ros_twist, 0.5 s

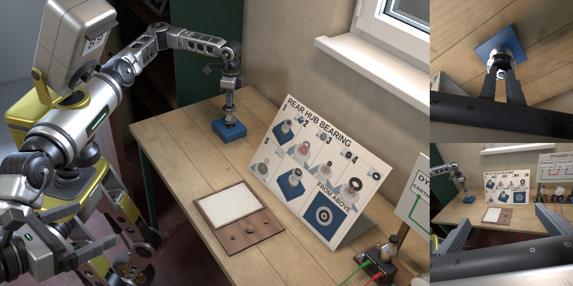R 321 -373 441, 47 84 -26, 88 -46 10, 110. L 356 468 151, 0 0 -100, -3 100 0, 17. Base. Camera 664 -742 1019, -22 73 -65, 96 29 0

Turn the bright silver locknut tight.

right_twist: {linear: {x: 0.000, y: 0.000, z: 0.000}, angular: {x: 0.00, y: 0.00, z: 0.00}}
right_gripper: {position: 0.110}
left_twist: {linear: {x: 0.000, y: 0.000, z: 0.000}, angular: {x: 0.00, y: 0.00, z: -0.03}}
left_gripper: {position: 0.032}
cmd_vel: {linear: {x: 0.000, y: 0.000}, angular: {z: 0.000}}
